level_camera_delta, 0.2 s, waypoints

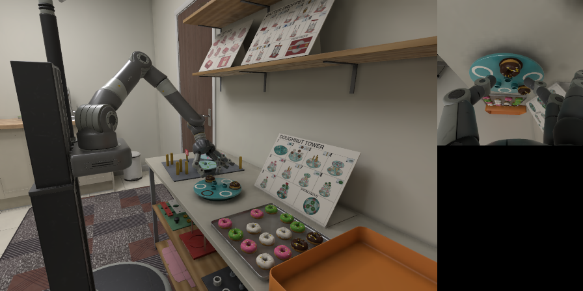R -43 407 1095, 28 85 -44, 84 0 54, 58, tips 0 -42 176, 30 125 157, 0 39 178, -30 125 157. Base. Camera 1246, 0 24 97, 100 0 0

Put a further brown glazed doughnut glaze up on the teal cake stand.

R518489470502497501500t500500500i500500500m500500500r500500500 B500500500
